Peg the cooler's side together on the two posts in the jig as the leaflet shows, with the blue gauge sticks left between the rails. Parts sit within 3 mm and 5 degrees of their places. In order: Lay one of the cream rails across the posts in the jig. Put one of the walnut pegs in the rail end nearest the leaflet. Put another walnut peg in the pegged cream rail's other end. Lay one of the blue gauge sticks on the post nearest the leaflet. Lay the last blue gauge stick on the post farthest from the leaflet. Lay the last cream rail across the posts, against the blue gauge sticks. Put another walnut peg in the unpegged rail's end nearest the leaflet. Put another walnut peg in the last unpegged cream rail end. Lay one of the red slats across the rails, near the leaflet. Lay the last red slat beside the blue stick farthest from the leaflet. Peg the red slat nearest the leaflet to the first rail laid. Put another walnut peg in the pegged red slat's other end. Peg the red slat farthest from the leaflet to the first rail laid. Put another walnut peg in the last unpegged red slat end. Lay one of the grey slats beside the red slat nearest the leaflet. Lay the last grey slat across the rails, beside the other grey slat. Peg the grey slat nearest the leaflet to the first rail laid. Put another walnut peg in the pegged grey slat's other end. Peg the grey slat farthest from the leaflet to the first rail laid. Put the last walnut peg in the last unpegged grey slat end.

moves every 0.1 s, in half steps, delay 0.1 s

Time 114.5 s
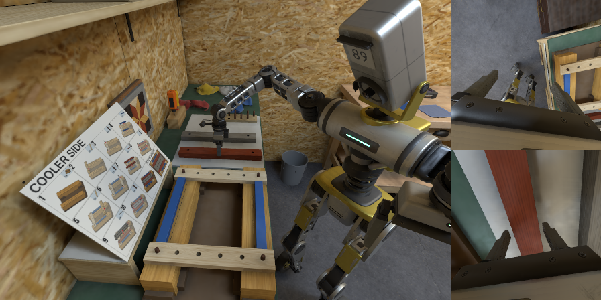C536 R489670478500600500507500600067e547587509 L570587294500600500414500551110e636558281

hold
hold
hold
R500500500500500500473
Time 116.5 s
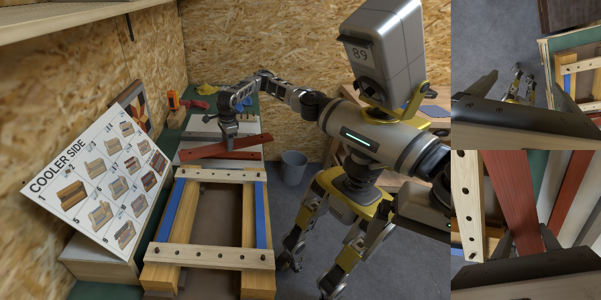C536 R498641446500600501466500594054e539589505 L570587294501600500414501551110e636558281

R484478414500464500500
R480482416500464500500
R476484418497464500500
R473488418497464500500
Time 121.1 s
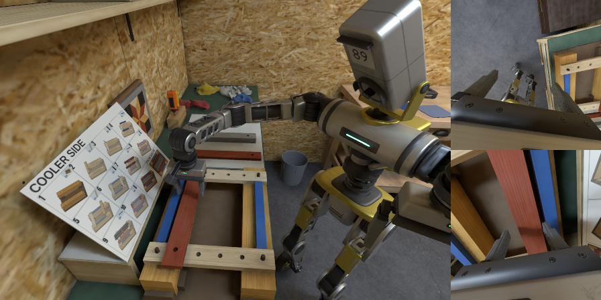C536 R468639381500600501402500518067e504598441 L570587294500600500414500551110e636558281

R533504586505538496500
R535506588505538496500
R537506589505538496500e520496584
R537508589504538495500e528498587
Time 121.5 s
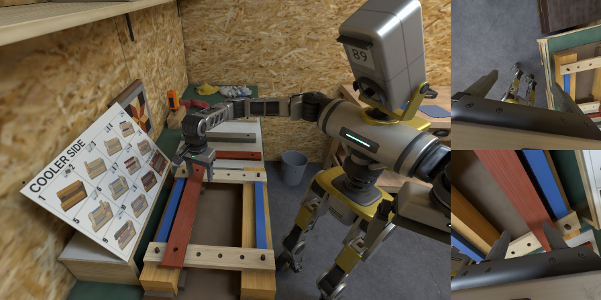C536 R475639399501600504410499544067e506601459 L570587294500600500414500551110e636558281

R535508588502538497500e531496582
R535510588505538496500
R535512585504538495500
R535514585504538495500
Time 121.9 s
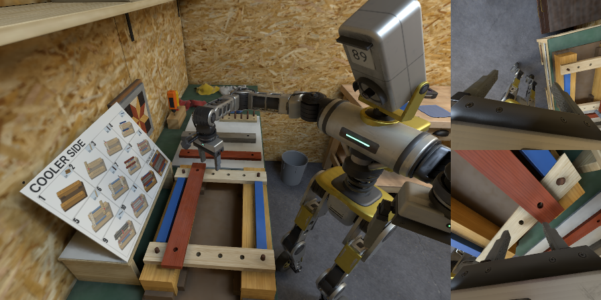C536 R483641418504600506426499568067e513599478 L570587294500600500414500551110e636558281

R533516586502536497500
R535516585502536497500
R535520585504538495500
R535524585502538494500
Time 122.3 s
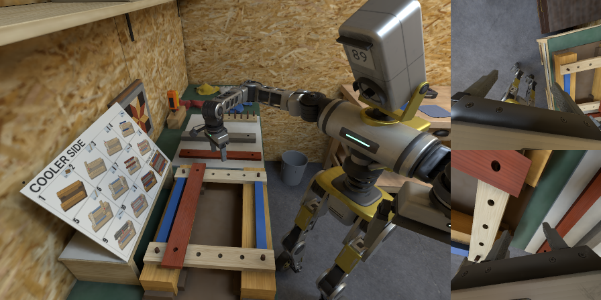C536 R489643434508600505445500583067e525597494 L570587294500600500414500551110e636558281

R536528586501536496500
R535532585502536497500
R535538585501536496500
R533544584501536496500
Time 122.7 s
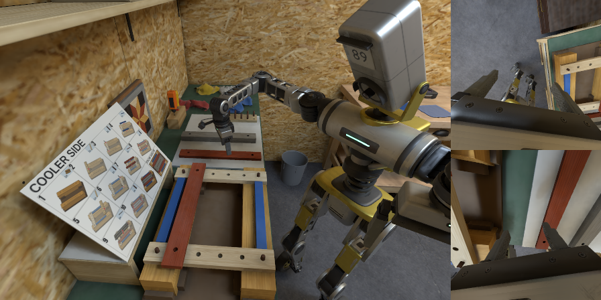C536 R498650455513599504474500596067e540590506 L570587294500600500414500551110e636558281

R534552582501536496500
R530554574501534496500
R523544557500526497500
R516530536501516498500
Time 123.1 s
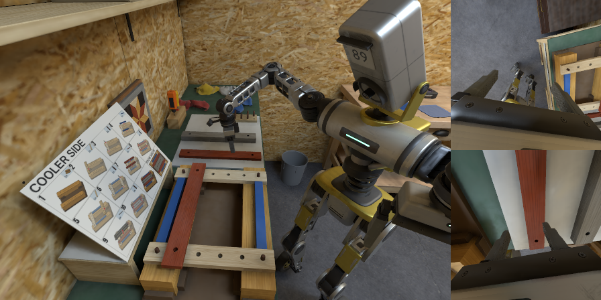C536 R505661472517599500500500600067e552583511 L570587294500600500414500551110e636558281

R507514518
hold
R498500499500500500500
R498500499
R490502500500500503500
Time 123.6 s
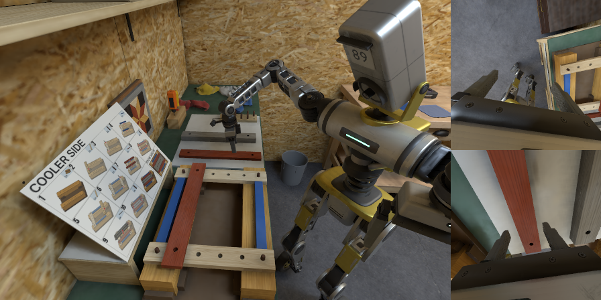C536 R507665477517598499508500600067e554581512 L570587294500600500414500551110e636558281

R469504502501500508500
R442512505501500516500
R416522506501500523500
R415532505501500523500
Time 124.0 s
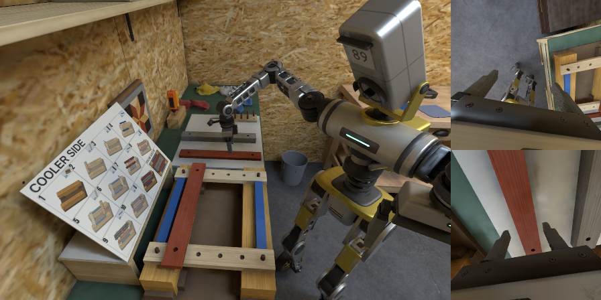C536 R501666478511599500508500600067e552583511 L570587294500600500414500551110e636558281

R446538503501500516500
R479542502
R497540500
R500530500
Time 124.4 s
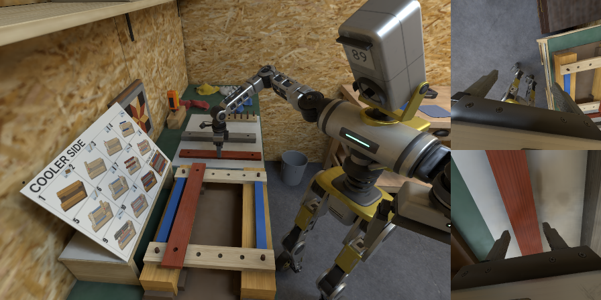C536 R489674478500600500508500600067e545587509 L570587294500600500414500551110e636558281

R500514500
hold
hold
hold
hold
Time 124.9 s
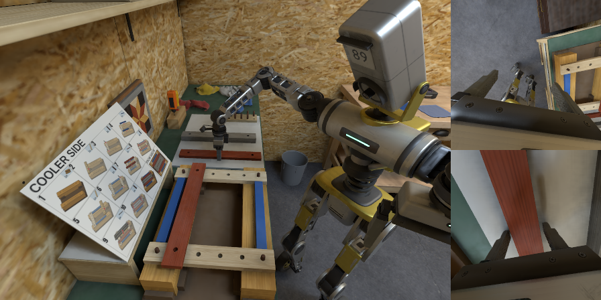C536 R489678478500600500508500600067e544588508 L570587294500600500414500551110e636558281

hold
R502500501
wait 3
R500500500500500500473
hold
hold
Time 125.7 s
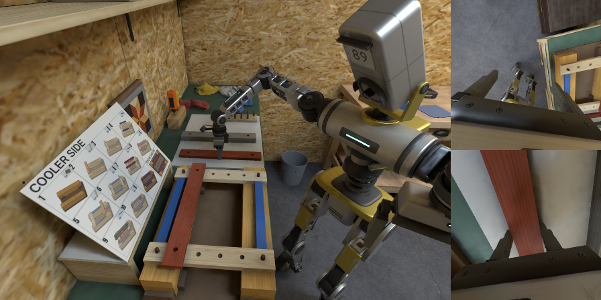C536 R489678478500600500508500600054e544587508 L570587294500600500414500551110e636558281

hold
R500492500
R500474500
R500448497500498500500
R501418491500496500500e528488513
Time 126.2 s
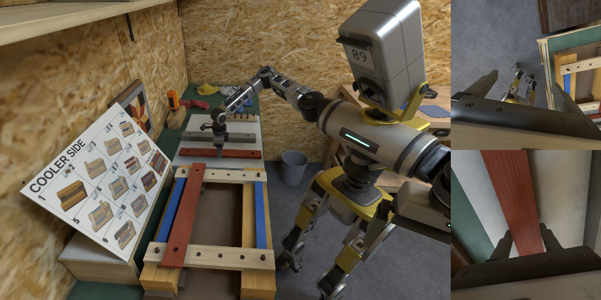C536 R489674479500600500508500600054e545587509 L570587294500600500414501551110e636558281

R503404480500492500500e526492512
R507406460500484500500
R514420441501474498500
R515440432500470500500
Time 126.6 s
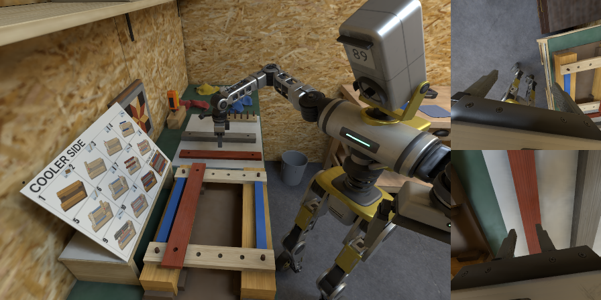C536 R490657474499600500501500600040e550585510 L570587294500600500414500551110e636558281

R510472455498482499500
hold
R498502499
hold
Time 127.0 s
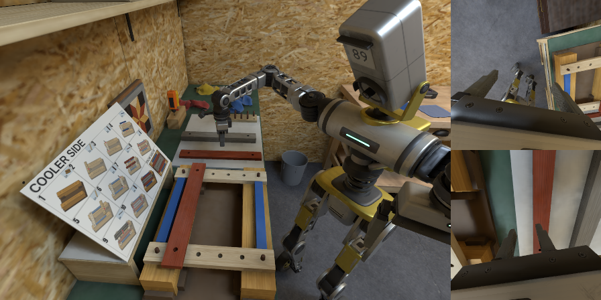C536 R492649465500600500488500599040e548586510 L570587294500600500414500551110e636558281

R499502502500500500527
R498512513500504500500
R496528526500510500500
R493550544500518500500
